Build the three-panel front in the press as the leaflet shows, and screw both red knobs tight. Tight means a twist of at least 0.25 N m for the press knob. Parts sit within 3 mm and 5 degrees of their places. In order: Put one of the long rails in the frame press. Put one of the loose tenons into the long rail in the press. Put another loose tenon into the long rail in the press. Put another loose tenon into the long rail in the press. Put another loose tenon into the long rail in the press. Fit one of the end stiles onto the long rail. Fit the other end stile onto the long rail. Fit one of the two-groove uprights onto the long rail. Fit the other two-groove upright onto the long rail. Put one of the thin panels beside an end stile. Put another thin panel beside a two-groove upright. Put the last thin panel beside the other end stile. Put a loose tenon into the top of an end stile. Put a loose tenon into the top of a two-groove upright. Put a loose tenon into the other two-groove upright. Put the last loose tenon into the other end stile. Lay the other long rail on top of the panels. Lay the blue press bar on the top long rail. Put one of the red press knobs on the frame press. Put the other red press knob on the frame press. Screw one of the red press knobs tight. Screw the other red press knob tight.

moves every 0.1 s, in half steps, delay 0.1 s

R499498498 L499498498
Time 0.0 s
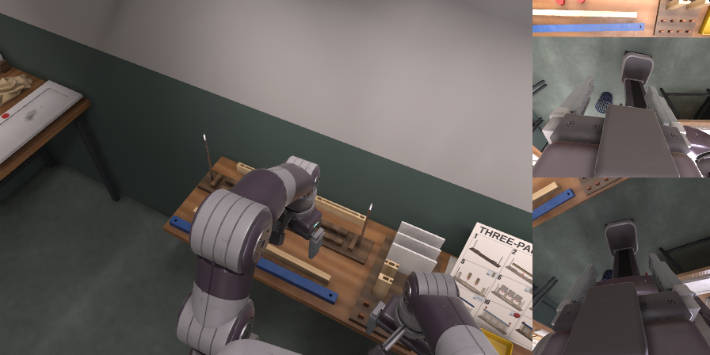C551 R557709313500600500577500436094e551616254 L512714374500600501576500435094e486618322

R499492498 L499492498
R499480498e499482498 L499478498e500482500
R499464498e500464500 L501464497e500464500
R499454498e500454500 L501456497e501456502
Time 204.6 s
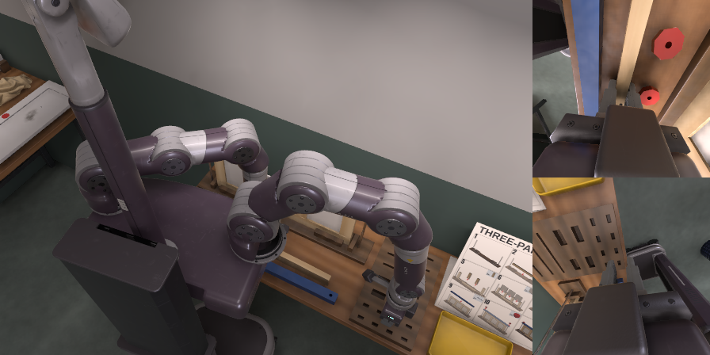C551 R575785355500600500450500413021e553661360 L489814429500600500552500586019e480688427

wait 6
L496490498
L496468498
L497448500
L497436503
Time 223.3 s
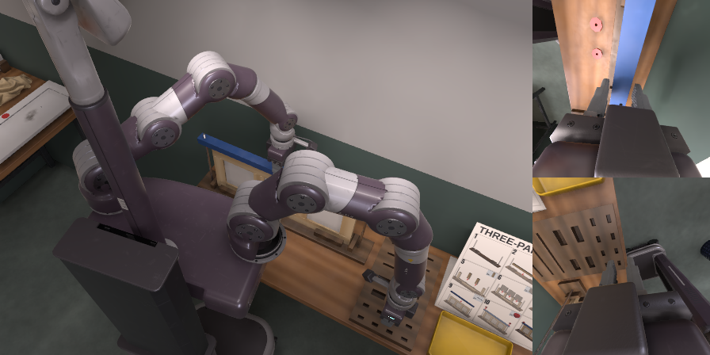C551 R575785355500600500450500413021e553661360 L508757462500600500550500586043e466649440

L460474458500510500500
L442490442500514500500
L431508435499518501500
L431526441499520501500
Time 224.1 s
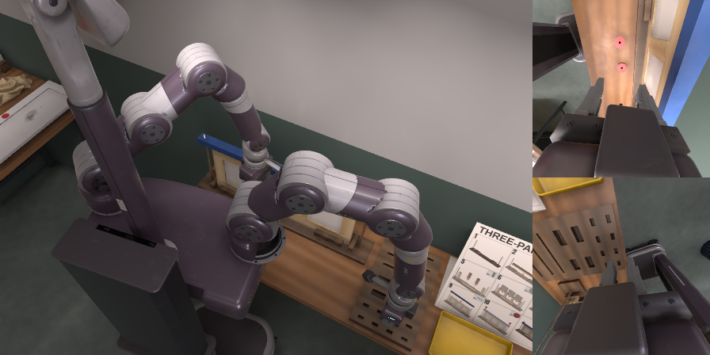C551 R575785354500600500450500413021e553661360 L488764445500600500568500573060e464642435

L461614516500522500500
L462610515501522499500
L470598511501518499500
L480586507501512499500
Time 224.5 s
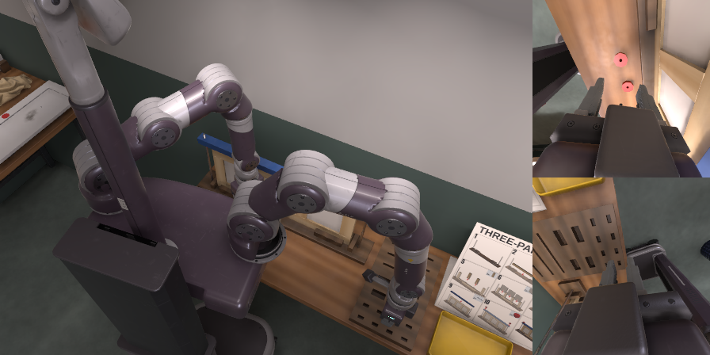C551 R575785355500600500450500413021e553661360 L481788448499600500580501561060e470662443

L488576505501508499500
L494568503
L496552501501502499500
L499538501
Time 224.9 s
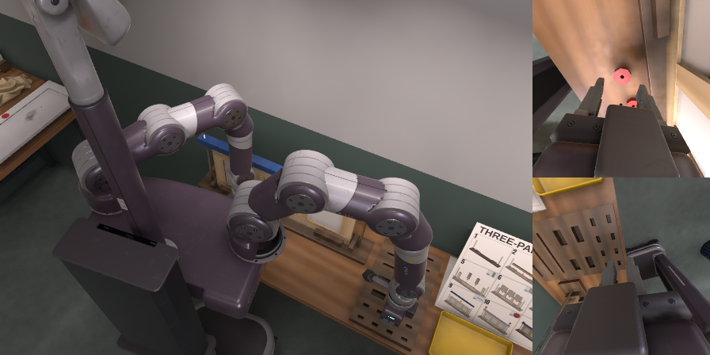C551 R575785355500600500450500413021e553661360 L478805449499600500583501555060e471679446

Re503502497 L497520500e489524491
Re504502499 L499506499e489508491
Le492500494
hold
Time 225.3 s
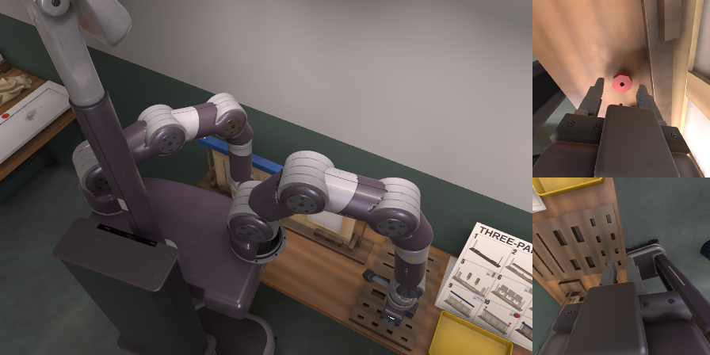C551 R575785355500600500450500413021e554661360 L478811450500600500584500555060e470684446

L497498500
hold
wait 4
L500498500
hold
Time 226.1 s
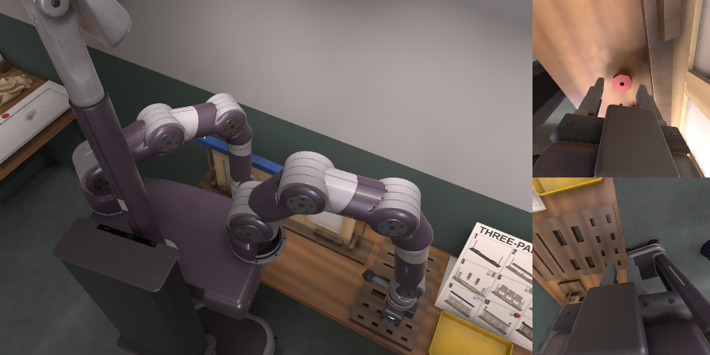C551 R575785355500600500450500413021e554661360 L478810450500600500584500555060e470684446

hold
hold
L499512501
L499526501
L499532501
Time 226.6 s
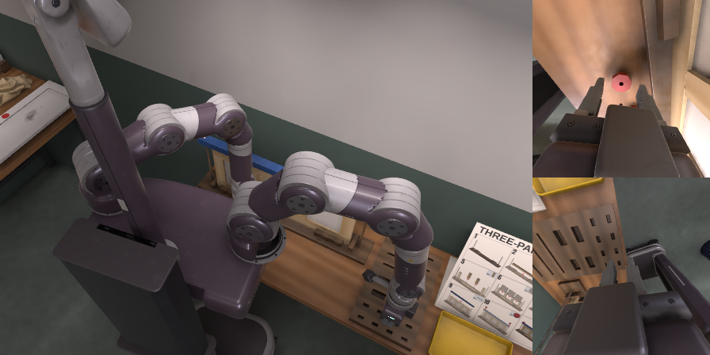C551 R575785355500600500450500413021e554661360 L478811450500600500584500555060e470685446

L500528500
L499516499
L499504499501500499460
L497498500501500499460
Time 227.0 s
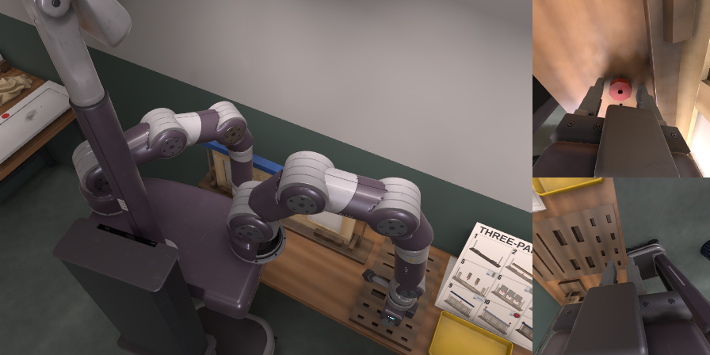C551 R575785355500600500450500413021e554661360 L478817450500600500584500555060e470691446

L497498500500500500460
L497498500500500500490
Re499502501 L497496497500500500490e493498495
L495478494500500500490
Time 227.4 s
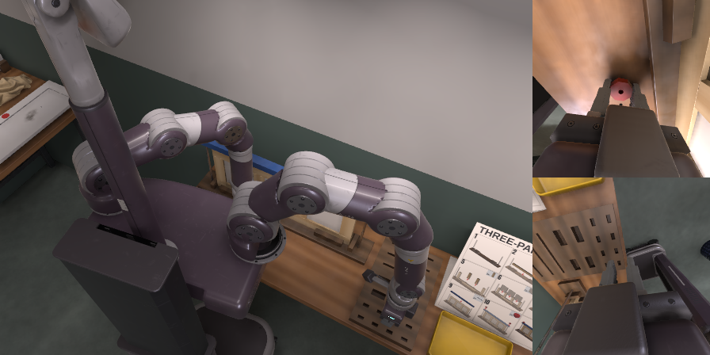C551 R575785355500600500450500413021e554661360 L478817450500600500584500555036e470691446

L493456490500496500500
Re499502501 L487434485500492500500e487436485
L482416486500490500500
L472406498500484500500e466408495
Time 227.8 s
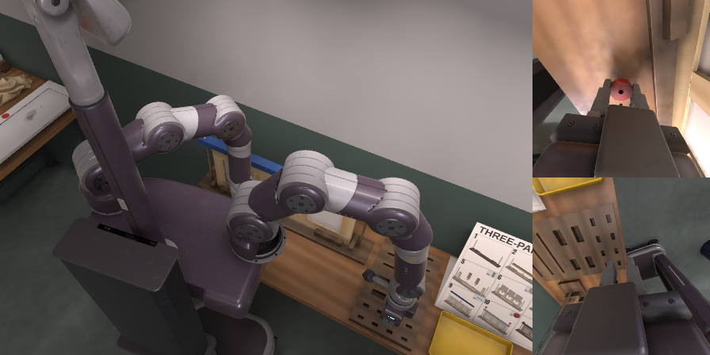C551 R575785355500600500450500413021e553661360 L477809448501600501582499557036e469682444

L462404515499478501500
L448400535499470501500
L439400549499464501500
L435400556499460501500
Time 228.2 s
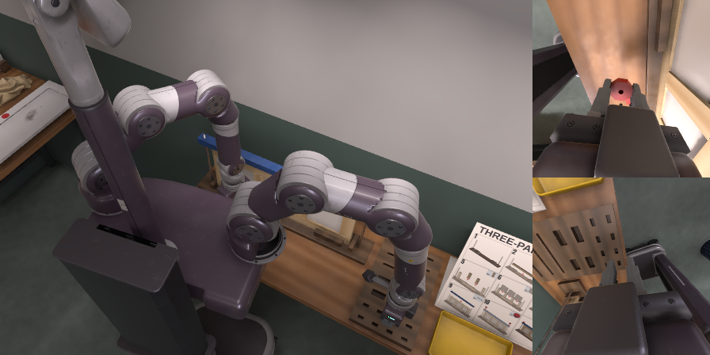C551 R575785354500600500450500413021e553661360 L470788451501600501572499569036e460662446

L432400556499460501500
L432400556499460501500
L433400557500460503500
L434400562500460503500
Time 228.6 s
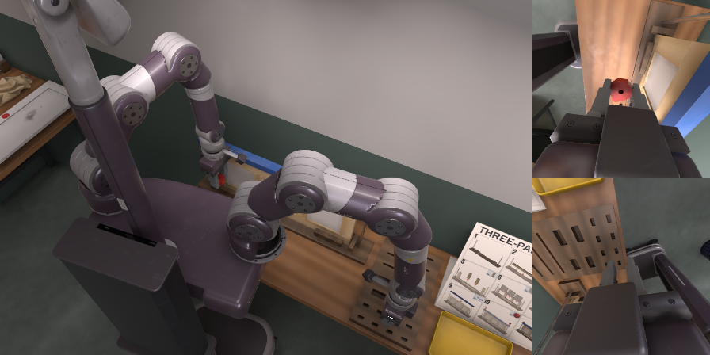C551 R575785355500600500450500413021e553661360 L457767464502600500550499587036e444642452

L438404566500460503500
L448424579499464501500
L458446594500468503500
L473472599500474503500
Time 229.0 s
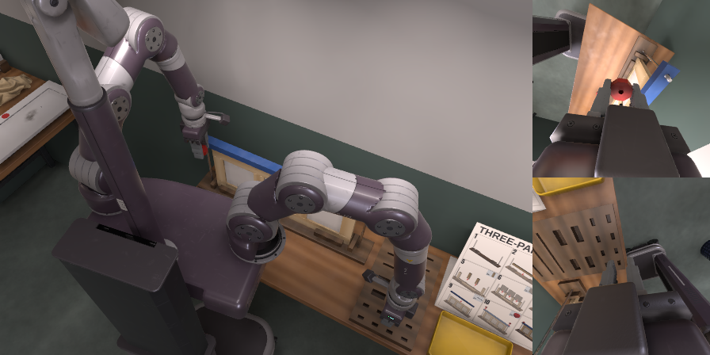C551 R575785354500600500450500413021e553661360 L444748478502600500524500597036e428628451

L487494590501480501500
L495514563501488501500
L499522535
L499516514
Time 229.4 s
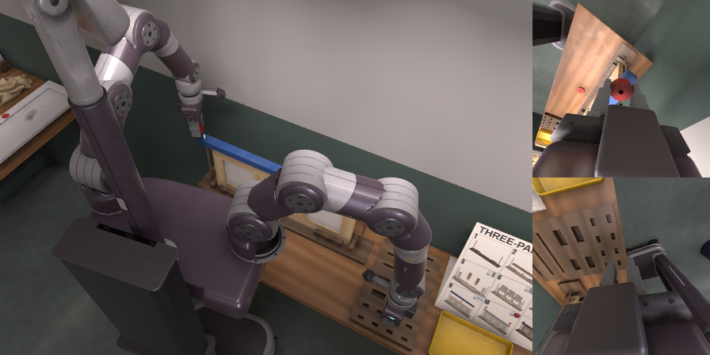C551 R575785355500600500450500413021e553661360 L441746495500600499509501600036e425632459

hold
hold
L496498498
hold
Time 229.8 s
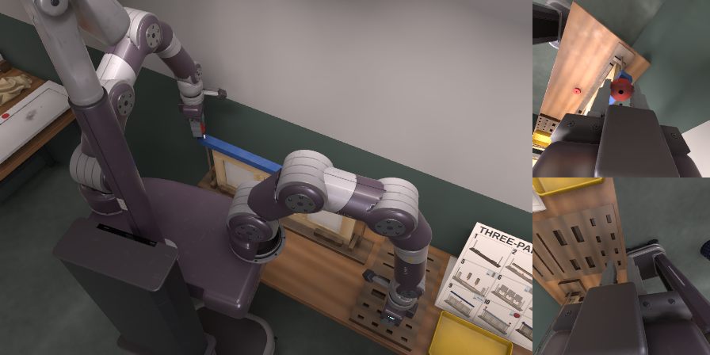C551 R575785355500600500450500413021e553661360 L441748497500600500508500600036e425634460

hold
hold
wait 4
R485500516500492500539
R468502537500484500500
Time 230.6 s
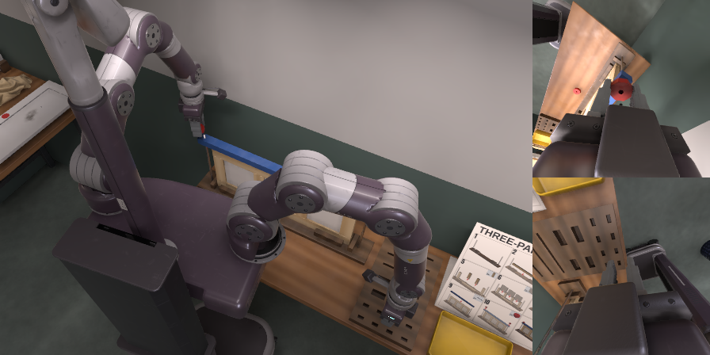C551 R575785355500600500450500413021e553661360 L441748497500600500508500600036e425634461

R447506561500474500500
R435508580500466500500e503494557 Le499500499
R423512596500460500500e506498573 Le497500497
R418512600500458500500
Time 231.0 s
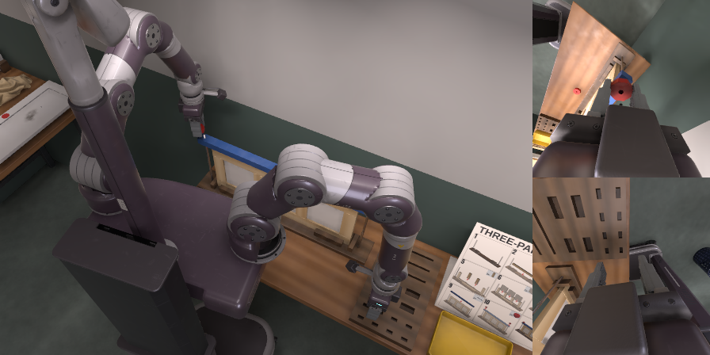C551 R566787367500600500467500406060e553660368 L441748497500600500508500600036e425634460

R415512603500456500500
R414512602500456500500
R414512602503458500500
R412512603503458500500
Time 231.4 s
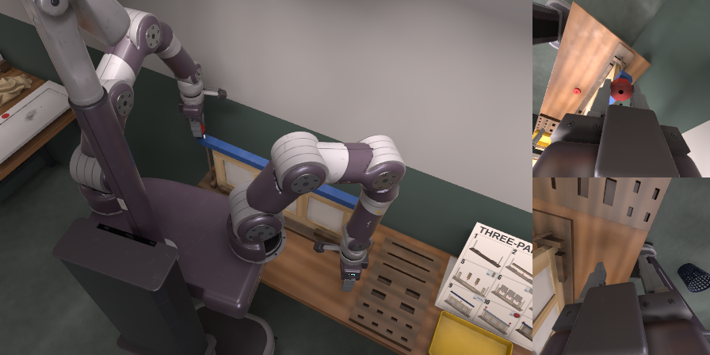C551 R549789388500600498498498400060e550661389 L441748497500600500508500600036e425634460

R411512601503458500500
R408512598504456502500
R404512597503458503500
R403512592503460503500
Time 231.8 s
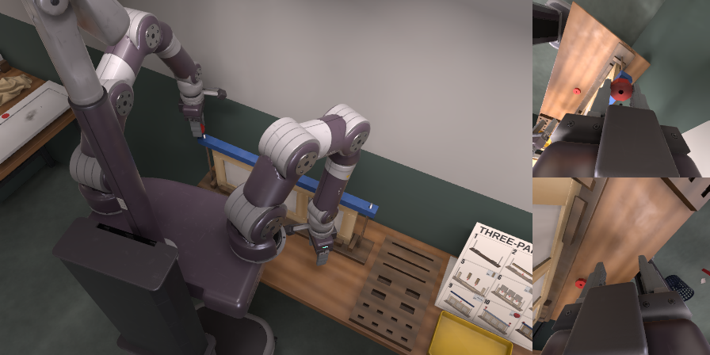C551 R530792409501600498528498404060e536665415 L441748497500600500508500600036e425634460

R402514588504460502500
R398516584503462503500
R404520575503466503500
R417530566503470503500
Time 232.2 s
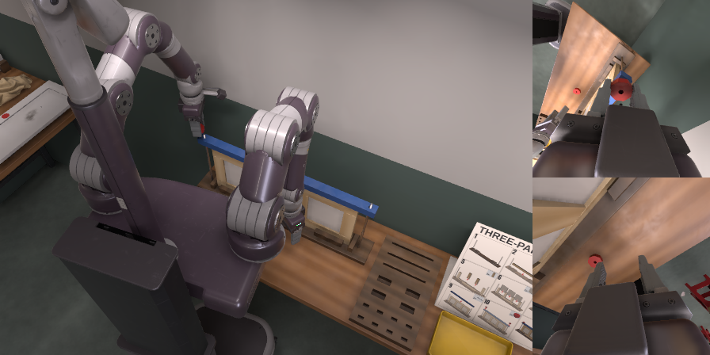C551 R510795428501600498554498416060e511668434 L441748497500600500508500600036e425634460

R444546545503480503500
R467558527503488503500
R485556511
R497544503
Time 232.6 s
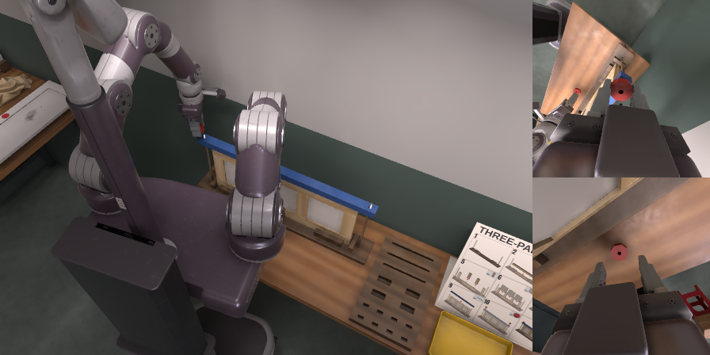C551 R497805438500600499567499426060e497677440 L441748497500600500508500600036e425634460

R501524499
hold
R500498500
hold
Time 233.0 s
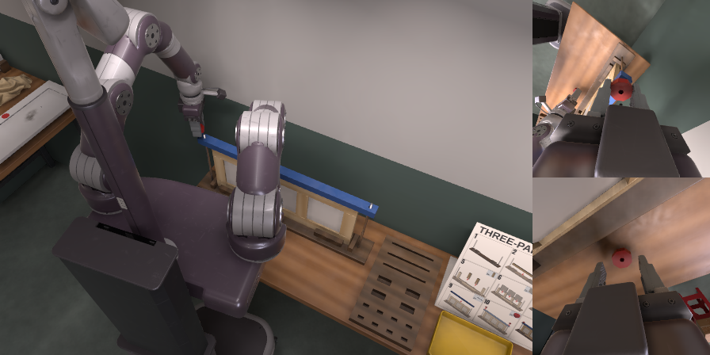C551 R497811438500600500567500426060e497683441 L441748497500600500508500600036e425634460

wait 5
R500500497
hold
hold
hold
R503514497
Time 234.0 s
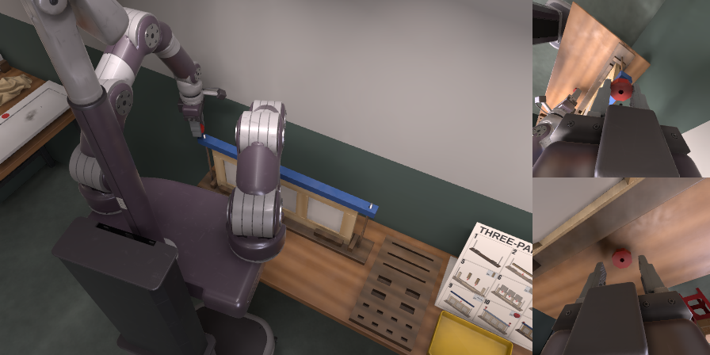C551 R497811438499600500567500426060e497683441 L441748497500600500508500600036e425634460

R506530497500502497500
R504534496
R501528499
R499516499
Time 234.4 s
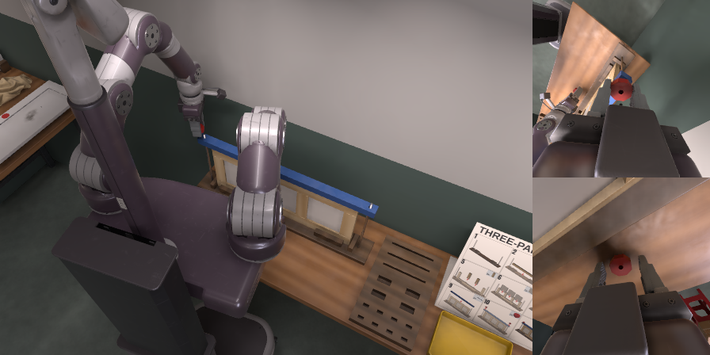C551 R498817438501600500567499426060e497688441 L441748497500600500508500600036e425634460

R499504499501500501460
R499500499501500501460
R500498497500500500460
R500498497500500500464
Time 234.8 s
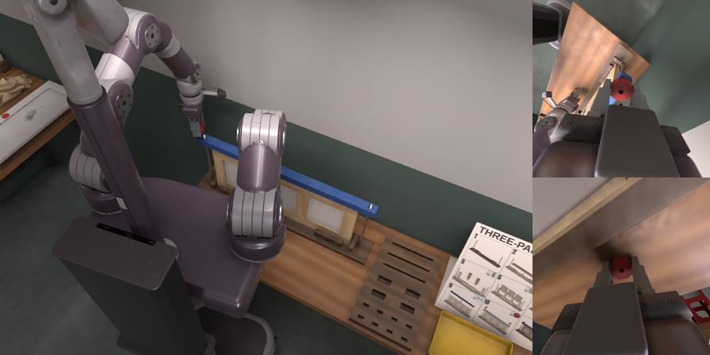C551 R497818438500600500567500426036e498691441 L441748497500600500508500600036e425634460

R500496497
R497480494
R495458488
R492436483500498500500
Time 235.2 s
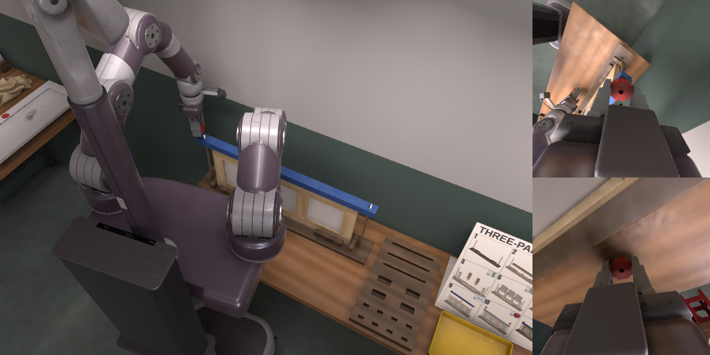C551 R497816437500600500567500426036e498689440 L441748498500600500508500600036e425634460

R494420481500494500500
R504412483499486499500
R518406484499476499500
R539398487497460500500
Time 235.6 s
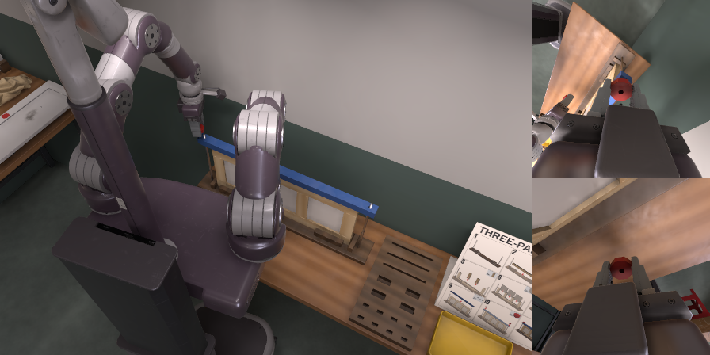C551 R497799434501600501572500431036e497673438 L441748497500600500508500600036e425634460

R556392490497446500500
R563390492499438499500
R560392492499438499500
R551406494499446499500
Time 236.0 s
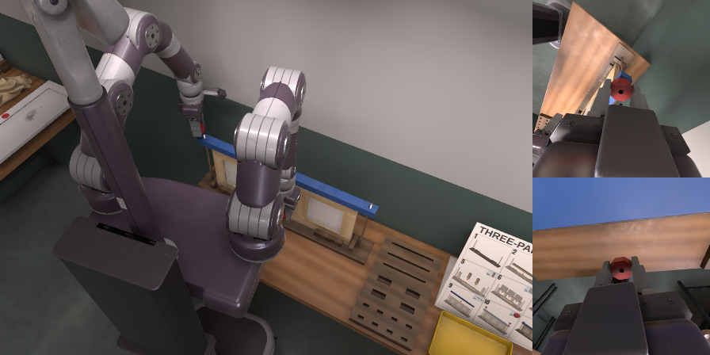C551 R509776433500600501593500464036e506651429 L441748497500600500508500600036e425634460

R541420495497456500500
R538428498497462500500
R534440499500466500500
R529452496500472500500
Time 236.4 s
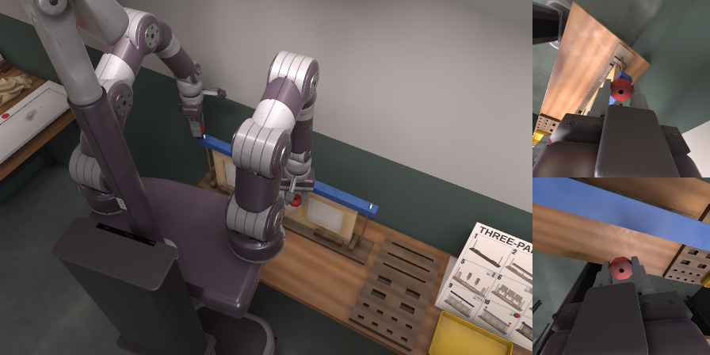C551 R517759433500600501600500495036e511635419 L441748497500600500508500600036e425634460

R523458496499476499500
R523460496499478499500
R523460496499478499500
R524454494499476499500
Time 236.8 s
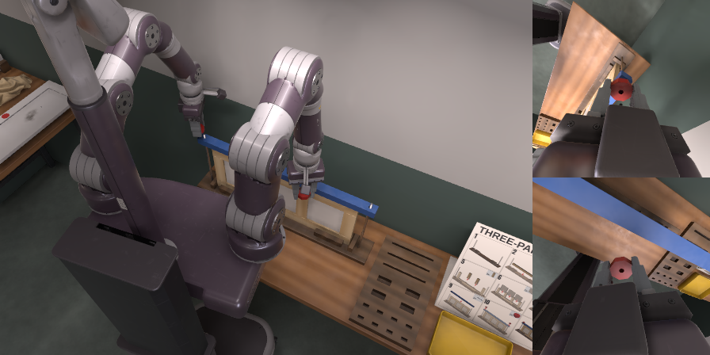C551 R523751432500600500599500513036e511628412 L441748497500600500508500600036e425634460

R539428492499460499500
R555404486500444500500
R558396475500440500500
R554402468499442499500
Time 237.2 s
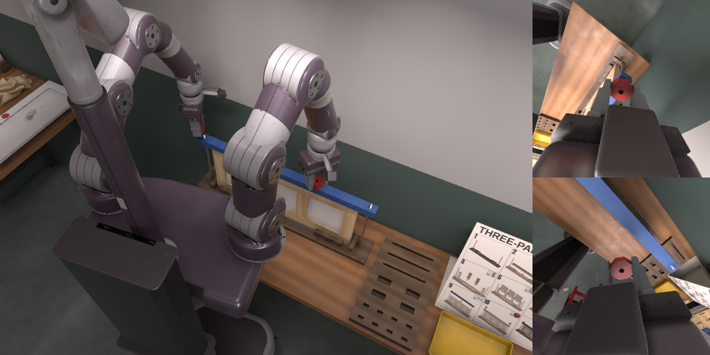C551 R532734430500600501590500544036e510619401 L441748497500600500508500600036e425634460

R541424468496454498500
R530444470496464498500
R524460473499470499500
R524470473500472500500
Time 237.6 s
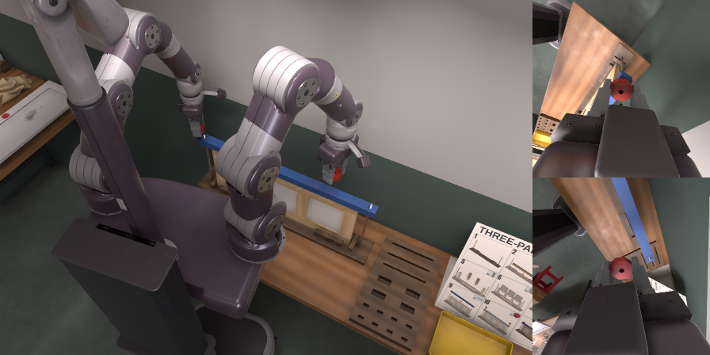C551 R540720424500600500571500570036e505613390 L441748497500600500508500600036e425634460

R534480472500466500500
R545494476499458499500
R553528487499454499500
R558562502499456499500
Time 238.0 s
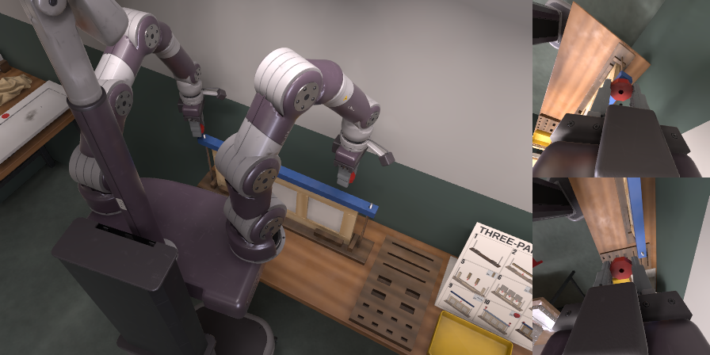C551 R549717419500600501549500587036e507612387 L441748497500600500508500600036e425634460

R562588515499458499500
R560600522500458497500
R554596521502462496500
R544584517502470496500
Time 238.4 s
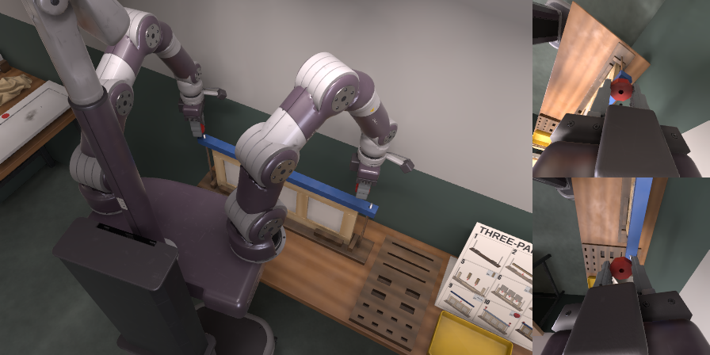C551 R561736423499600499520501598036e524621397 L441748498500600500508500600036e425634460

R526564511503482497500
R512542508501492499500
R503520503
R499504501
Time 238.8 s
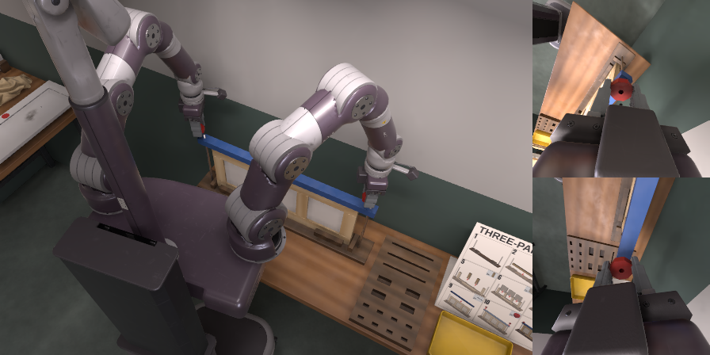C551 R567748425500600500508500600036e534632403 L441748497500600500508500600036e425634460

hold
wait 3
R496498498
hold
hold
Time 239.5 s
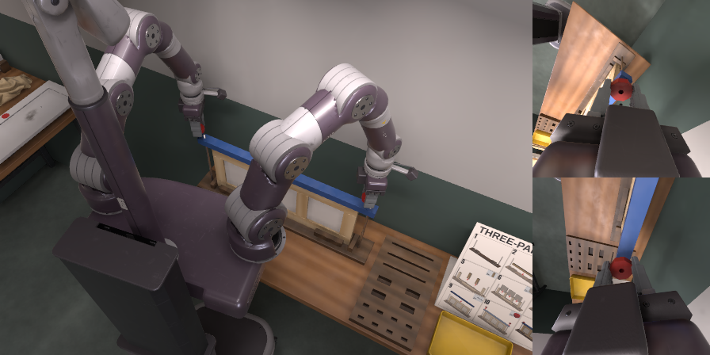C551 R567749425500600500508500600036e534632404 L441748497500600500508500600036e425634460

hold
R497498500
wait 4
R500500497 L499500499
R503502497 L504502499
R506504497 L507502499
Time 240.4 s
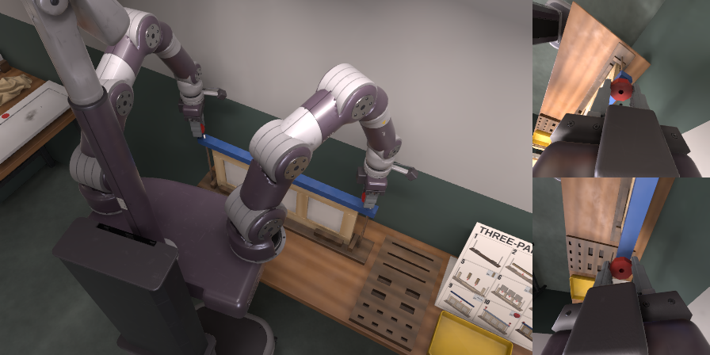C551 R567749425500600500508500600036e534632404 L441748497500600500508500600036e425634460

R507506499 L507502499
R508506500 L507504499
R507504499 L507504499
R506504497 L506504500
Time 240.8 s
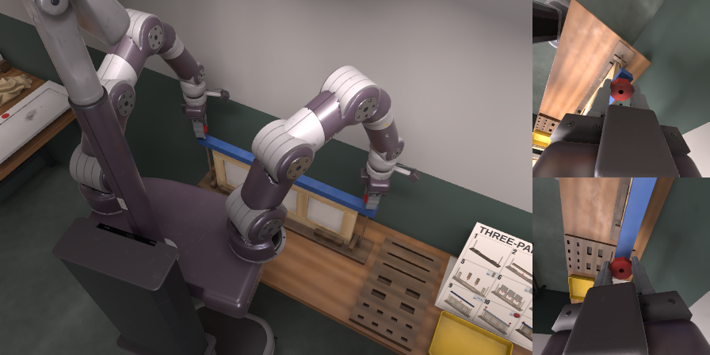C551 R569751425500600500508500600036e536634404 L444749498500600500508500600036e426635461

R504506499 L504504502
R501508499 L501506499
R499510499 L499510499
R499510499 L497510497
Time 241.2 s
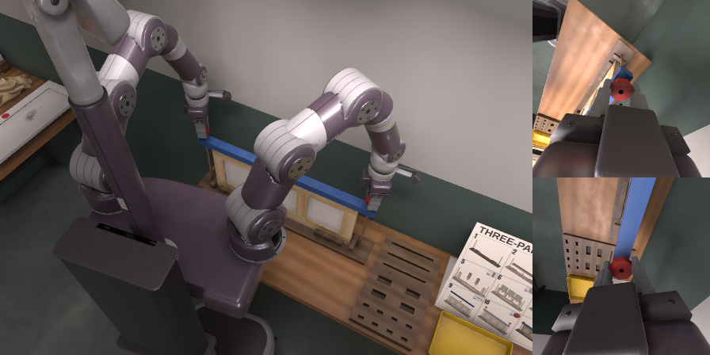C551 R570752425500600500508500600036e538635405 L445750498500600500508500600036e427636461

R497508500 L496510498
R497508500 L496510498
R497508500 L497510500
R497506500 L496508498
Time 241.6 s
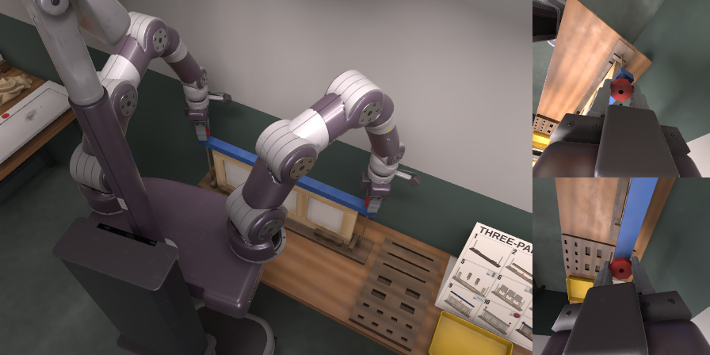C551 R570755425500600500509500600036e539637405 L445753498500600500508500600037e428638462

R497504500
R497498500 L497500500
hold
hold
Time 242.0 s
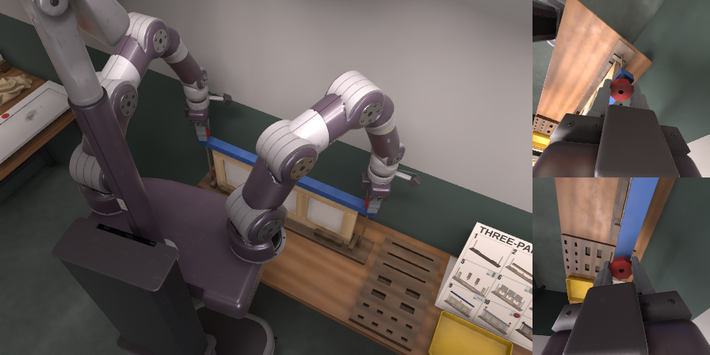C551 R570755425500600500509500600036e539638406 L445753498500600500508500600036e428638463

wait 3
R497498500501544499500 L496500498501544499500
R497498500501588499500 L496500498501588499500
R497498500501606499500 L496500498500606500500
R497498500501608499500 L496500498500610500500
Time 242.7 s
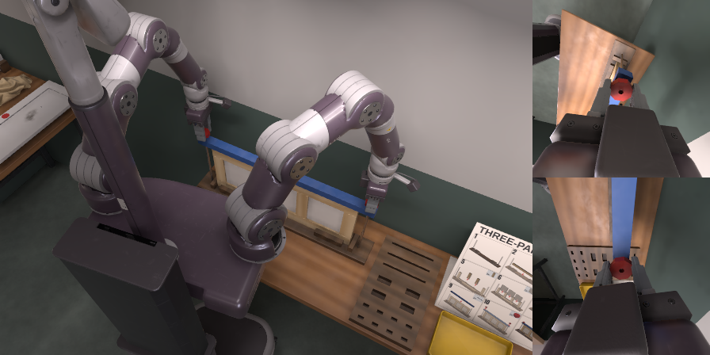C551 R570755425500600500539500592036e539637405 L445753498500600500538500592036e428638462

R497498500501610499500 L496500498499610499500
R497498500501608499500 L497500500499610499500
R497498500501610499500 L497500500500610497500
R497498500501610499500 L497500500501608499500
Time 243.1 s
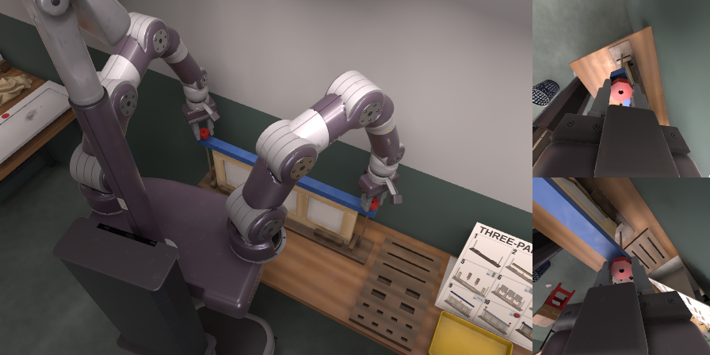C551 R570755425500600500593500537036e539637405 L445753498500600500593500536036e428638462

R496498498501608499500 L497500500501608499500
R496498498501608499500 L497500500499610499500
R496498498501608499500 L497500500500608497500
R494498500501608499500 L497500500500608497500
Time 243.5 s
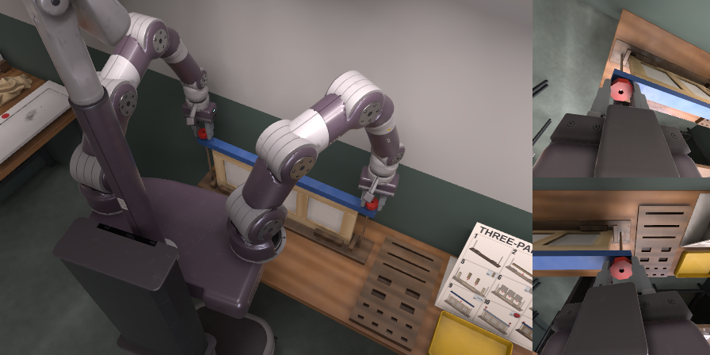C551 R570755425500600500591500458036e539638405 L445753498500600500591500458036e428638462

R494498500501608499500 L497500500500608497500
R494498500501604499500 L497500500500604497500
R494498500501578501500 L497500500499578499500
R494498500501552501500 L499500499500552500500
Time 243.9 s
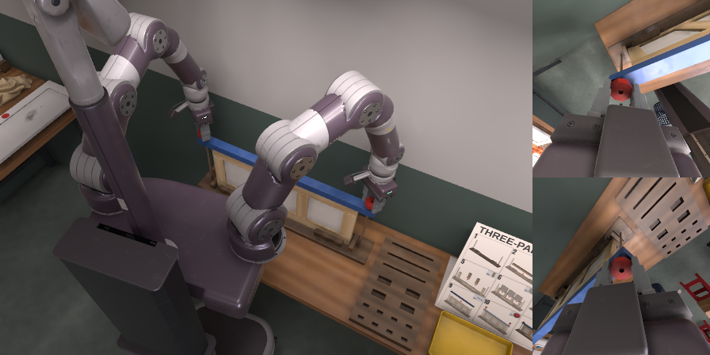C551 R570755425501600500534499406036e539638405 L445753498500600500534500406036e428638462

R494498500500540500500 L499500499500540500500
R494498500501536499500 L499500499499536499500
R494498500503536500500 L499500499499536499500
R494498500501540501500 L499500499499540499500
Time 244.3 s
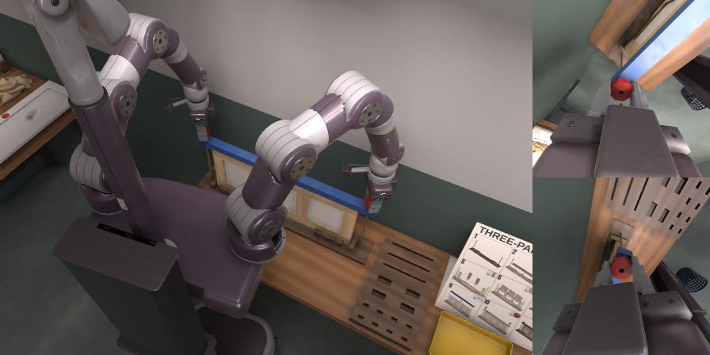C551 R570755425501600500501500400036e539638405 L445753498500600500501500400036e428638462

R494498500501564501500 L499500499499566499500
R494498500503592500500 L499500499499592499500
R494498500503606500500 L499500499500606497500
R496498501503602500514 L499500499499602499515
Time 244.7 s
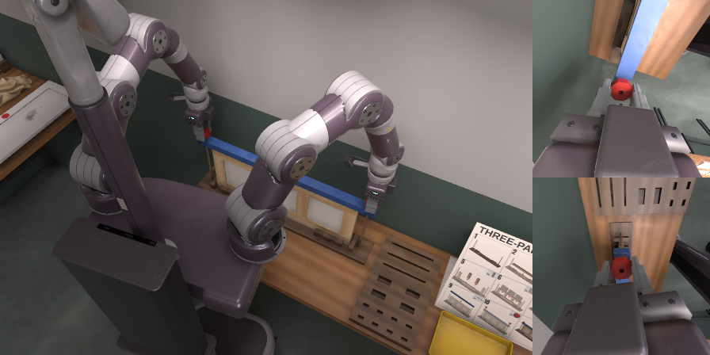C551 R570755425501600499455500411036e539638405 L445753498500600500455500411036e428639462

R496498501503564500500 L499500499499564499514
R496498501503524500500
hold
R497498497500492500500 L497498497501492499500
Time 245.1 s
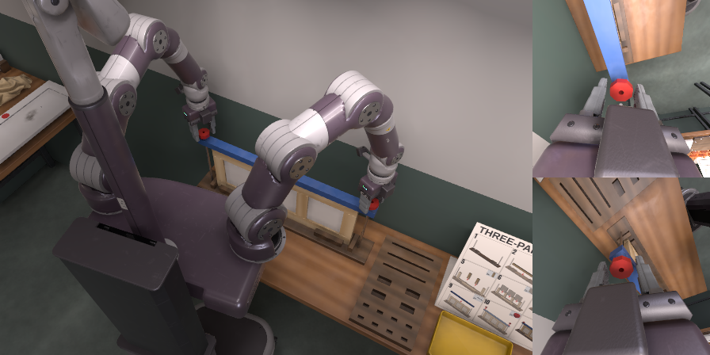C551 R570755426500600500418500442050e539638405 L445753498500600500418500442050e428639462

R497498497500456500500 L497498497500456500500
R499498499500416500500 L496498498500416500500
R499498499500394500500 L497498500500394500500
R497498500499392499500 L499500499500392500500
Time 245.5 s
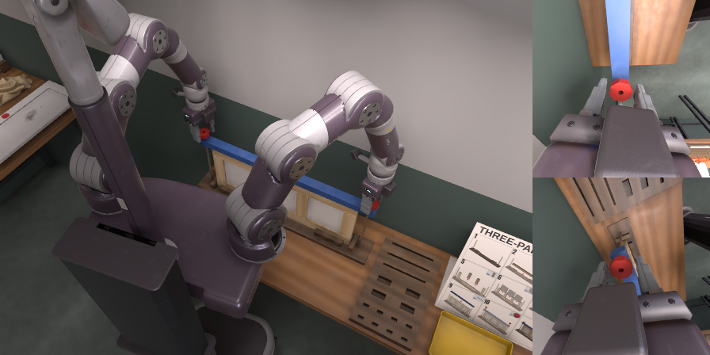C551 R570755425500600500440500420050e539638405 L445753498501600500440500420050e428639462

R497498500499390499500 L499500499499390501500
R497498500500392500500 L496498498499392501500
R499498499500392500500 L496498498500392500500
R497498497500392500500 L499498499500392500500
